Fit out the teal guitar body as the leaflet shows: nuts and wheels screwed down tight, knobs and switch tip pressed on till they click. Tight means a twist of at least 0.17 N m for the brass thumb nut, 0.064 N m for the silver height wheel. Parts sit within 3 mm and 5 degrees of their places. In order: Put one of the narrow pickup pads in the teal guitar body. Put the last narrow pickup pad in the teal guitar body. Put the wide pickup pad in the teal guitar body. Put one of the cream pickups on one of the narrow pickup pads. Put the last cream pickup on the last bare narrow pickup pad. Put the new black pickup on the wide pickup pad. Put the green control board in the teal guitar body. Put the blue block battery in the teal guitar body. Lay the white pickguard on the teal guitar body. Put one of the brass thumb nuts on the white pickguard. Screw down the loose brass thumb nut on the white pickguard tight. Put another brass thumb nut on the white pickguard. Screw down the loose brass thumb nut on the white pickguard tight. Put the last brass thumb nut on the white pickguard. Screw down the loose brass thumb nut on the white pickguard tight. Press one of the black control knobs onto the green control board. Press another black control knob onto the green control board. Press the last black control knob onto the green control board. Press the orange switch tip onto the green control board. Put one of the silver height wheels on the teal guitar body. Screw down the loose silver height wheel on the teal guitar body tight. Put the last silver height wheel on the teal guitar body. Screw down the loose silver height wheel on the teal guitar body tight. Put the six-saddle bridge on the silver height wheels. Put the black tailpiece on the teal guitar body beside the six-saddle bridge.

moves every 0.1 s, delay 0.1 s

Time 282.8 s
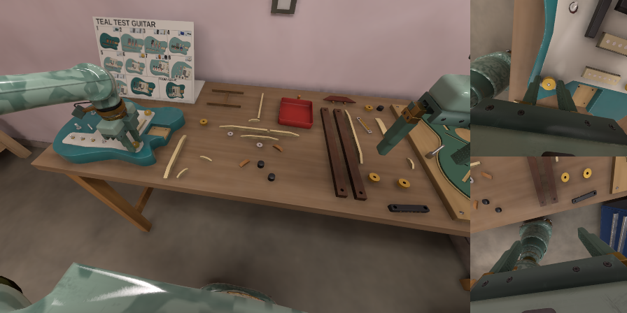C553 R579562300500600499599500484110e630522252 L420611347500600500513500599032e380537289 E510552

hold
hold
hold
L500499500500504500500
L500499500500524500500
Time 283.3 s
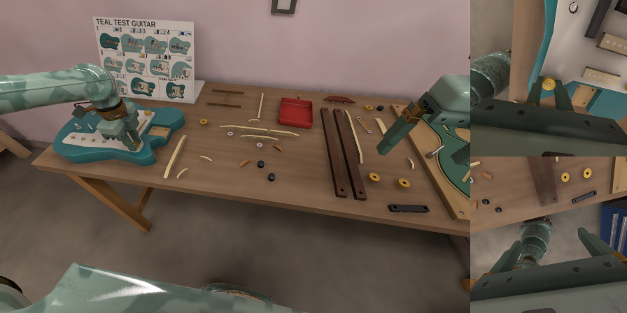C553 R579562300500600499599500484110e630522252 L419611347500600500513500599024e380537289 E510552

L500499500500545500500
L500499500500554500500
L500499500500556500500
L500499500500557500500
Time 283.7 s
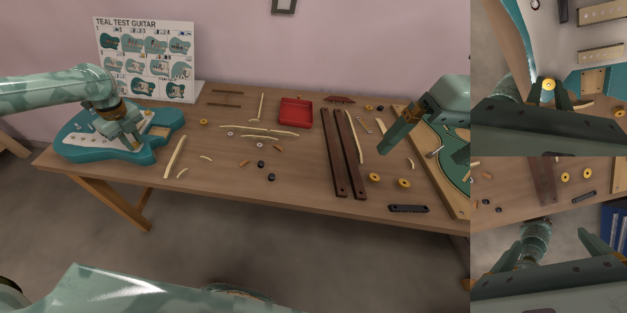C553 R579562300500600499599500484110e631522252 L420611347500600500562500578024e380538289 E510552

L500499500500557500500
L500499500500557500500e500501500
L501499500500557500500
L501499500500557500500
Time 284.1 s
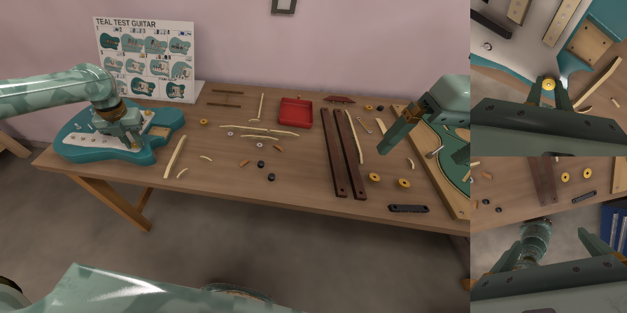C553 R579562300500600499599500484110e631522252 L419611347500600500600500505024e380540288 E510552

L501499500500557500500
L501499500500557499500
L501499500500557499500
L501499500500557500500
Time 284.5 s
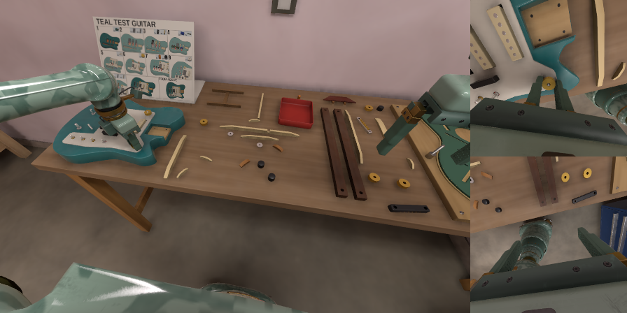C553 R579562300500600499599500484110e631522252 L419612347500600500570500429024e380542288 E510552

L501499500501556500500e500501500
L501499500501557500500
L501499500500557500500
L501499500500557500500
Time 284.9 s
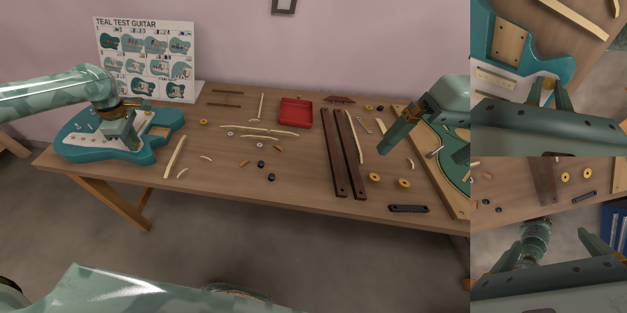C553 R579562300500600499599500484110e631522252 L419612347500600500494500400024e379543288 E510552

L501499500500557500500
L501499500500557500500
L501499499500556500500
L501499499500557500500e500501500
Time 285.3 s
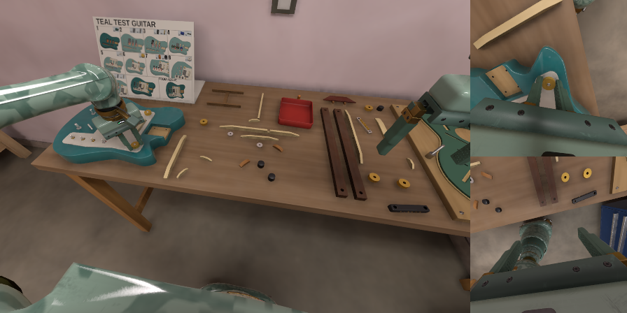C553 R579562300500600499599500484110e631522252 L419612347500600500421500439024e379545287 E510552

L501499499500557500500
L501499499500557500500
L501499499500557500500
L501499499500557500500
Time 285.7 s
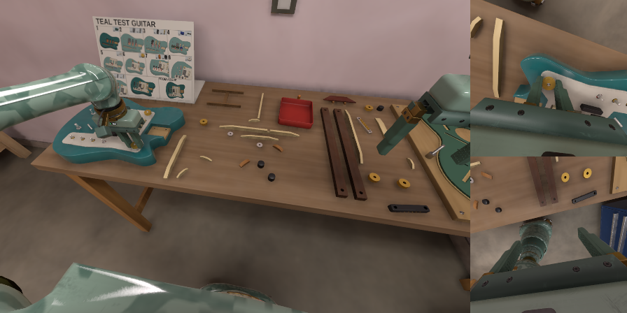C553 R579562300500600499599500484110e631522252 L419612347500600500400500508024e379546287 E510552

L500499499500553500500
L500499500500533500500
L500499500500512500500
hold
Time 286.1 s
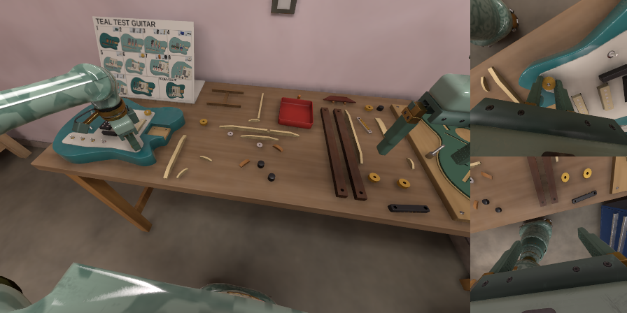C553 R579562300500600499599500484110e631522252 L420612347500600500437500578024e379548287 E510552

hold
L500499499500500500514
L500499499500500500508
hold
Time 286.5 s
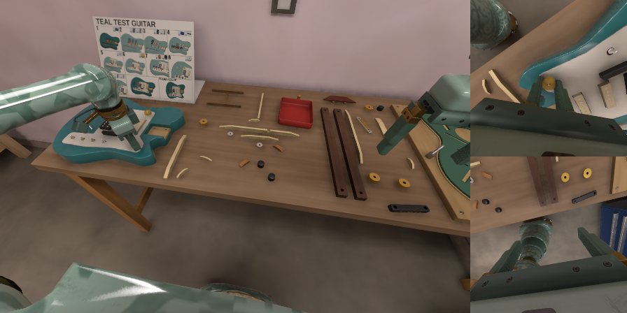C553 R579562300500600499599500484110e631522252 L420612347500600500439500579035e379548287 E510552

L500500500
L500500500500496500500
L500500500500476500500
L500499499500454500500e499493500
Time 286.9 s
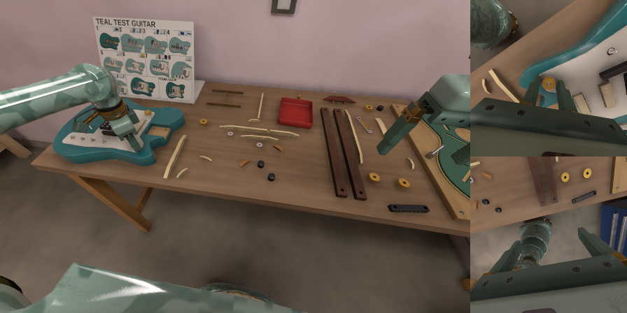C553 R579562300500600499599500484110e631522252 L420612347500600500437500578032e379548287 E510552

L500499499500443500500
L500499500500442500500
L500500500500442500500
L500500500500441500500
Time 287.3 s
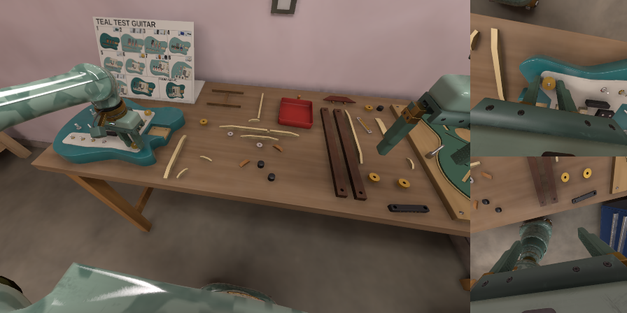C553 R579562300500600499599500484110e630522252 L420612347500600500401500513032e379546287 E510552

L500499499500441500500
L500499499500441500500
L500500499500442500500e500494501
L500500499500442500500
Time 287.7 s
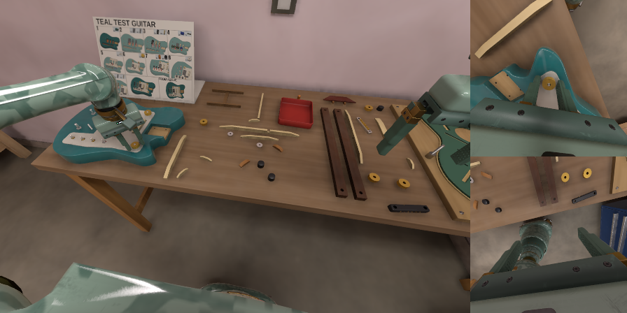C553 R579562300500600499599500484110e630522252 L420611347500600500427500432032e379545287 E510552

L500499500500441500500
L500499500500441500500
L500500500500441500500
L500500499500441500500
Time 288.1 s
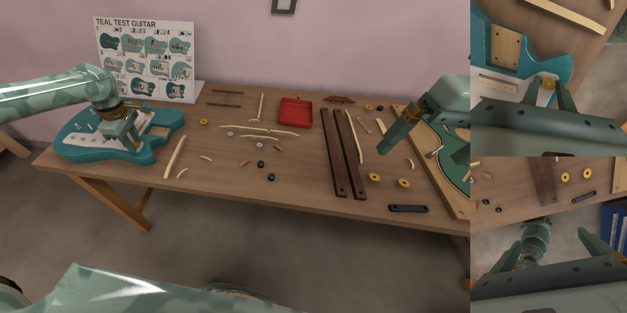C553 R579562300500600499599500484110e630522252 L419612347500600500504500400032e379543288 E510552

L500499499500441500500
L500499500500442499500e500493501
L500500500500442499500
L500499500500445500500
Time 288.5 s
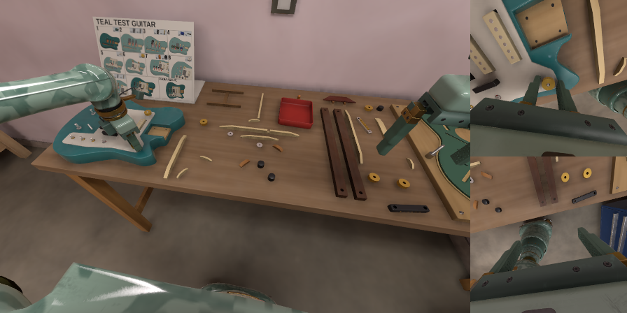C553 R579562300500600499599500484110e630522252 L420612347500600500579500439032e379541288 E510552

L500499499500466500500
L500499499500488500500
L500500499500498500500
L500500500
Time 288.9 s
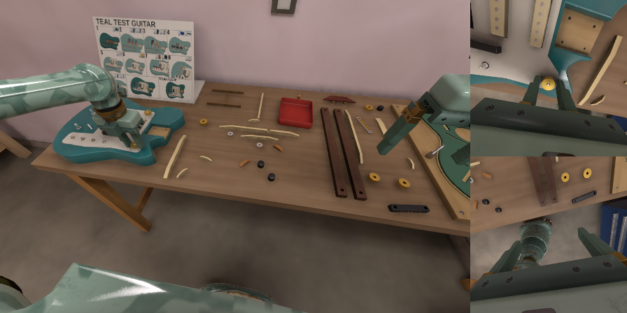C553 R579562300500600499599500484110e630522252 L419611347500600500599500487032e379540288 E510552

L500500500500500500468
hold
hold
hold
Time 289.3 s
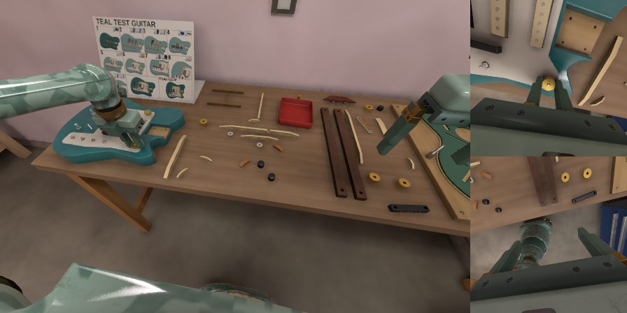C553 R579562300500600499599500484110e631522252 L419611347500600500599500488024e379540288 E510552

L500499499500504500500
L500499499500522500500
L500499499500542500500
L500499499500552500500
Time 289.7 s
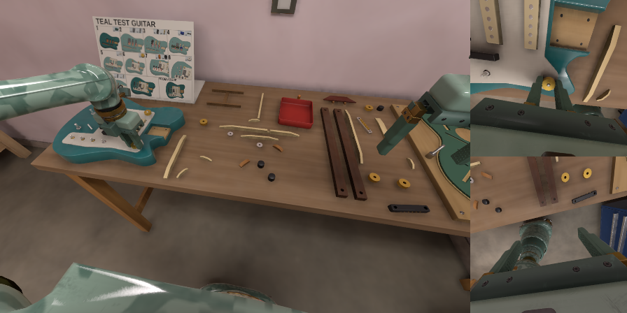C553 R579562300500600499599500484110e631522251 L419611347500600500597500475024e379540288 E510552

L500499499500554500500
L500499500500553500500
L500499500500552500500e500499500
L500499500500554500500
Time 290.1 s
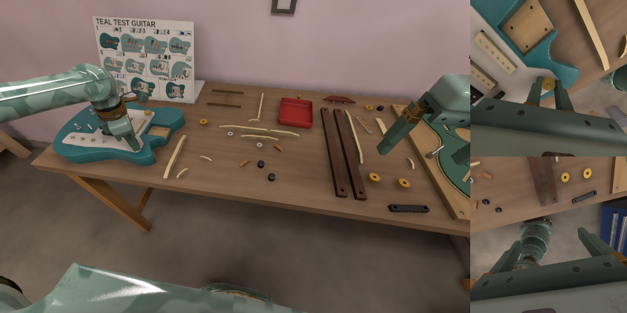C553 R579562300500600499599500484110e631522252 L419612347500600500551500414024e379542287 E510552

L500499500500553500500
L500499500500553500500
L500499500500550500500
L500499500500534500500
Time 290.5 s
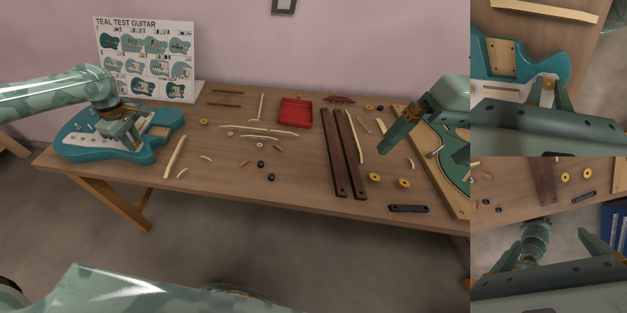C553 R579562300500600499599500484110e631522252 L420612347501600500474500403024e379543287 E510552

L500499500501517500500
L500499500501508500500
L500499500500506500500
L500499500500506500500
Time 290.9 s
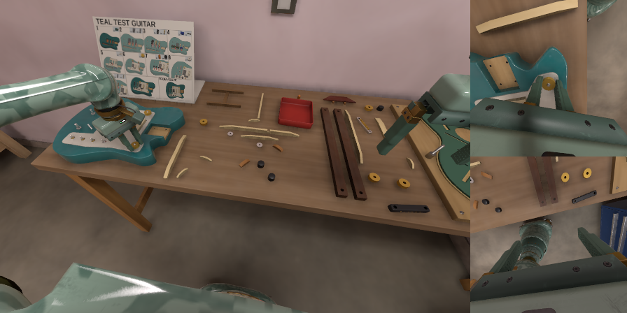C553 R579562300500600499599500484110e630522252 L419612347500600500443500418024e379544287 E510552

L500499500500506500500
L500499500500506500500
L500499500500506500500
L500499500500506500500
